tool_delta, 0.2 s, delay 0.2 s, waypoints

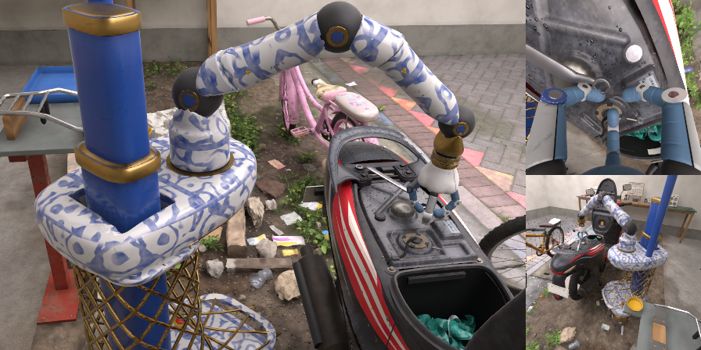R 407 674 1026, -5 100 6, 59 8 -80, 28, tips 0 -21 133, 19 11 132, -19 11 132. Base. Camera 705, 1 49 87, 100 -3 0

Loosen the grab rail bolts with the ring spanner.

R541500500500499491498t500503499i500501500m500500500 B500500500
